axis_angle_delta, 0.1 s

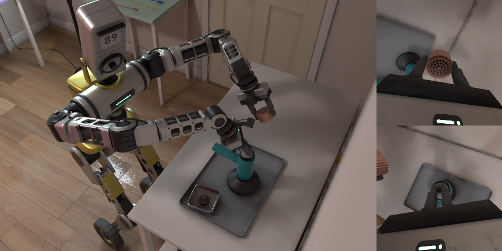R 568 163 1009, 41 40 -82, 70 -71 0, 11. L 533 319 1039, 53 11 -84, 79 30 54, 57. Base. Camera 971 -577 2007, -47 50 -73, 75 66 -3

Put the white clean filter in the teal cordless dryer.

right position: 0.0 0.0 -0.4; gripper: 0.7
left position: 0.0 0.0 0.0; gripper: 4.6
base: 0.0 0.0 0.0
